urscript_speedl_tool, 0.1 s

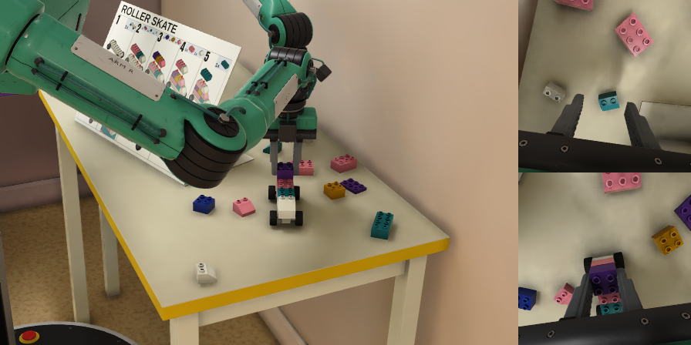R 70 728 1408, 1 100 1, 100 -1 2, 30. L 76 725 1611, -1 100 1, -78 0 -62, 54. Base. Camera 799, 1 47 89, 100 -3 0

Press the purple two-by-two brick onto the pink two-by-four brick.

speedl(in_tool([0.001, 0.005, 0.027, 0.00, 0.00, 0.00]), a=5) # right
rq_move(255) # right
speedl(in_tool([0.000, 0.000, 0.000, 0.00, 0.00, 0.00]), a=5) # left
rq_move(130) # left
set_base([0.000, 0.000, 0.00])
